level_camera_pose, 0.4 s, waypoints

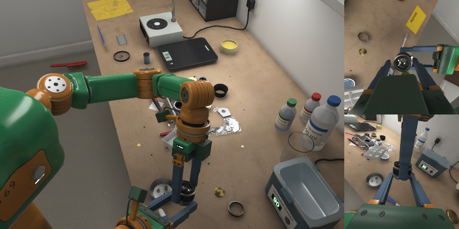R 20 645 325, 59 47 65, 79 -18 -59, 47. L 27 621 344, -8 92 -38, -57 -36 -74, 63. Camera 783, 0 74 68, 100 0 0
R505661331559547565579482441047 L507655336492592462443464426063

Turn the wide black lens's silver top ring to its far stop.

R505661331559547565579482441037 L507653336487586451418463457063
